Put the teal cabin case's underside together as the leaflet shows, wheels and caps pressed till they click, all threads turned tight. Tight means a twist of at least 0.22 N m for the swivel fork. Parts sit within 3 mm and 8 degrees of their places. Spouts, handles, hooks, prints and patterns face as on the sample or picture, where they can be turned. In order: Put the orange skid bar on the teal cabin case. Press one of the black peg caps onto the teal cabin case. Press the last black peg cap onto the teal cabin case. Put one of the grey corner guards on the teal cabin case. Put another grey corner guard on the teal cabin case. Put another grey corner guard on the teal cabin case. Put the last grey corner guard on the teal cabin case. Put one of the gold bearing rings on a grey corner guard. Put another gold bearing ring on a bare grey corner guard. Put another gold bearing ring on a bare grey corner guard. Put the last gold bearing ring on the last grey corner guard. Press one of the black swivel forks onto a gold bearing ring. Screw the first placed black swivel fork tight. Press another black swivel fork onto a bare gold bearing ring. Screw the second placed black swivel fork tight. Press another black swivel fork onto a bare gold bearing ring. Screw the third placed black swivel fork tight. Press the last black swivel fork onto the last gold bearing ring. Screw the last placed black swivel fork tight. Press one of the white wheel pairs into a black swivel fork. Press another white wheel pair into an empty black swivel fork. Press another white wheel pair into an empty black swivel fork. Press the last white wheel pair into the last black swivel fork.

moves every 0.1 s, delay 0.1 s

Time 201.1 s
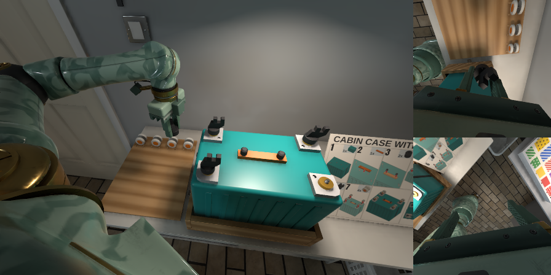C545 R629533236501600499579499439110e570513261 L474589347499600500549500587034e406541329 E538545

L525464479500520500500e523487515
L526467479500519500500
L527471479499519500500
L529475480499519500500
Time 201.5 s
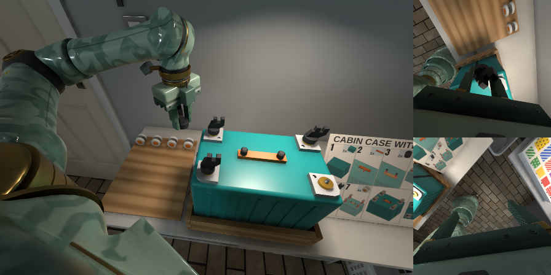C545 R628533236501600499579499439110e570513261 L485574338499600501572500570034e417536336 E538545

L530480480500519500500
L532484481500519500500
L534487481500519500500
L535491481500519500500
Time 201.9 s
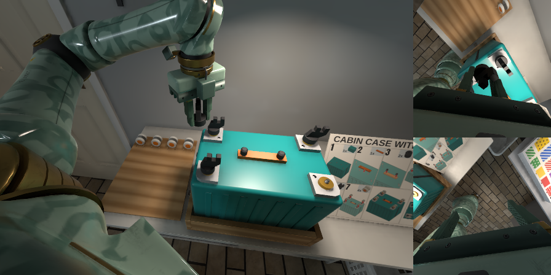C545 R628533236501600499579499439110e570513261 L498566330499600501588501547034e432531341 E538545

L536494481500520499500
L537497481499520499500
L537499482499519499500e541496502
L537500483500519500500
